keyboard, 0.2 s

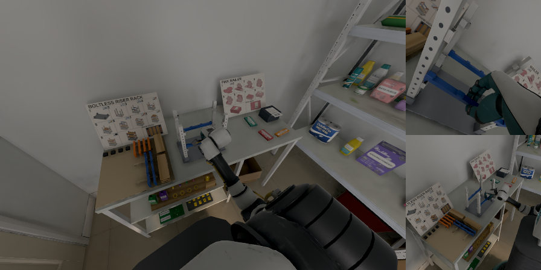R 12 565 511, -7 98 21, -30 -22 93, 7, tips 15 35 124, 24 57 125, 7 57 125, -11 43 56, -22 42 51. Base. Camera 712, 0 71 70, 100 0 0

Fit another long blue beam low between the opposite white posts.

> a1 w4 q1 x7
